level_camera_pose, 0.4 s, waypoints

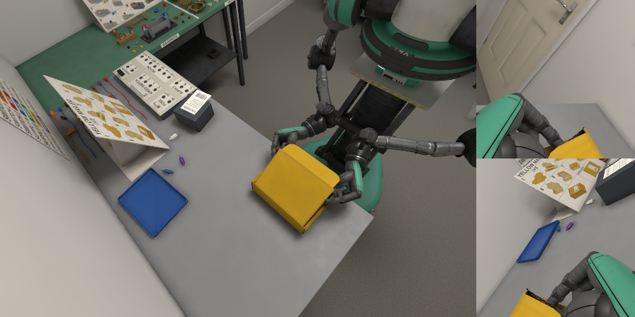R 49 669 366, -42 23 -87, -89 9 45, 0, tips 14 41 124, 17 54 126, 6 45 63, -10 43 56, -22 42 51. L 185 671 223, -88 25 -39, -42 -7 90, 0, tips 16 -39 124, 17 -52 125, 7 -45 62, -10 -43 56, -22 -42 51. Base. Camera 1559, -10 87 48, 99 12 0
R512667341458523413411509545000t500500500i500500500m500500500r500500500l500500500 L546668306412525461458493590000t500500500i500500500m500500500r500500500l500500500 B500500500

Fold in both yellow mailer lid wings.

R512667341459524412411509544000t500499500i500501500 L546668306411526461458493591000t503481493i504518492r500501500l501500500
